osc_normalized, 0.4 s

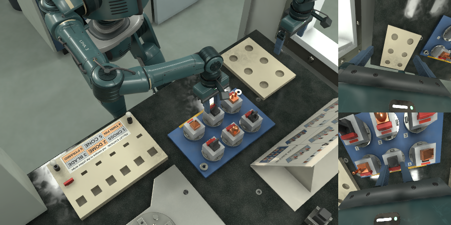R 513 -23 86, 16 -3 -99, -13 -99 1, 31. L 562 302 184, 0 0 -100, -8 -100 0, 110. Base. Camera 887 -568 1085, -39 36 -85, 71 71 -2

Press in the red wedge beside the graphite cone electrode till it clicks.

[0.000, 0.000, -0.026, 0.009, -0.007, 0.014, 0.20, 0.000, 0.000, 0.000, 0.000, 0.000, 0.000, -1.00, 0.000, 0.000, 0.000]
